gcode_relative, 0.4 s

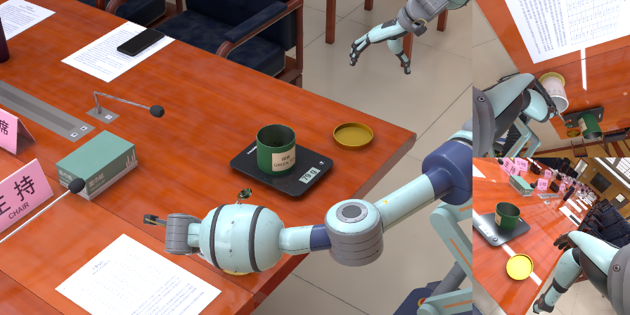R 465 -73 965, -1 0 -100, 97 26 -1, 96, tips 15 -21 117, 21 115 119, 4 116 120, -13 115 117. L 474 539 900, 28 -95 -15, 19 -10 98, 0, tips 16 -41 123, 17 -53 125, 7 -45 63, -10 -44 56. Camera -331 1417 2041, 51 -59 -63, -78 -62 -5

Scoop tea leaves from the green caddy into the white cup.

T2 G91 G1 X-29.7 Y55.9 Z5.8 A3.7 B0.4 C3.6 S0.3
